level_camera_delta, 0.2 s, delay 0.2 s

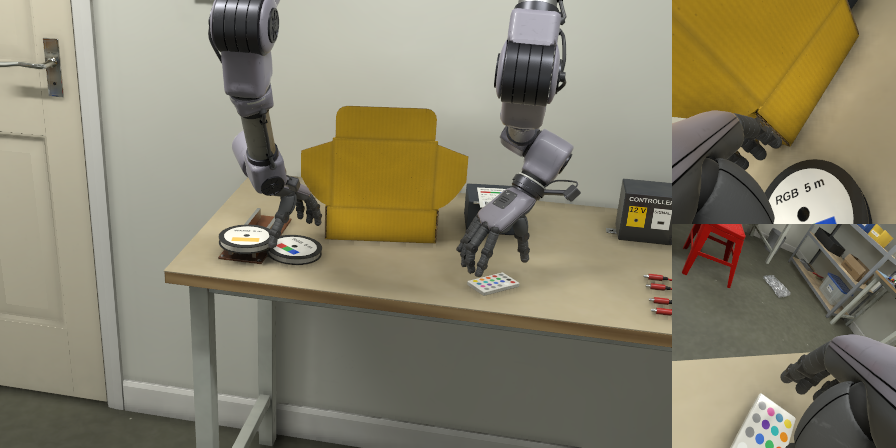R 328 726 1517, 0 100 -1, -87 0 -49, 96, tips 15 -12 123, 26 105 124, 5 106 125, -16 106 122, -40 102 103. L -66 728 1637, 0 100 0, -54 0 -84, 96, tips 15 23 118, 27 -116 118, 5 -117 119, -17 -117 115, -42 -112 96. Base. Camera 777, 1 40 92, 100 -3 0

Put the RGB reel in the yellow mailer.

R493527497t500501501i500499501m500498500r500498500l500499501 L502527506t500500500i500501501m500501501r500501501l501501501 B500500500
